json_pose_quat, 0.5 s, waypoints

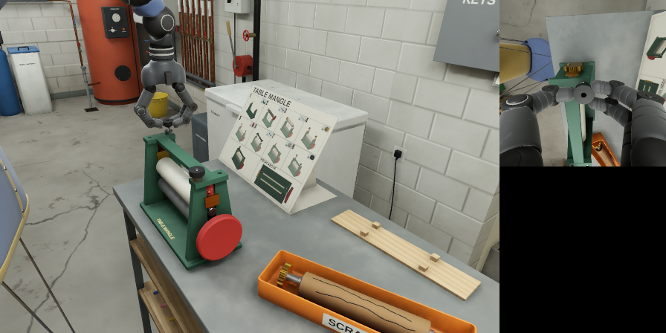R 528 190 239, -1 0 -100, 99 17 -1, 22, tips 0 -24 158, 15 22 160, -15 20 159. Camera 447 -744 581, 29 84 -45, 95 -31 2
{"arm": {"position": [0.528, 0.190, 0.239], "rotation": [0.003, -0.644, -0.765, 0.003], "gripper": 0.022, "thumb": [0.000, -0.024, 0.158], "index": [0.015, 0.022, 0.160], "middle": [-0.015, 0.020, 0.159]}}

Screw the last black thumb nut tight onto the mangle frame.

{"arm": {"position": [0.528, 0.191, 0.230], "rotation": [0.003, -0.742, -0.671, 0.002], "gripper": 0.008, "thumb": [0.000, -0.016, 0.155], "index": [0.015, 0.013, 0.156], "middle": [-0.015, 0.017, 0.158]}}
